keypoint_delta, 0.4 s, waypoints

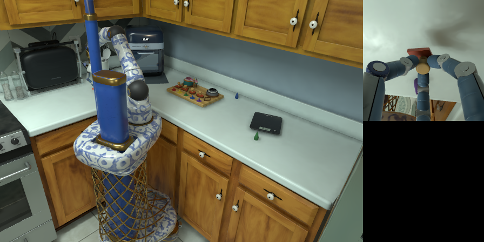R -550 713 1706, 0 100 0, 91 0 42, 16, tips 0 -16 146, 13 7 147, -14 8 146. Base. Camera 795, 2 50 87, 100 -4 0

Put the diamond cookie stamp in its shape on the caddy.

R600488494515501503487501492t500508496i489494494m511494494 B500500500
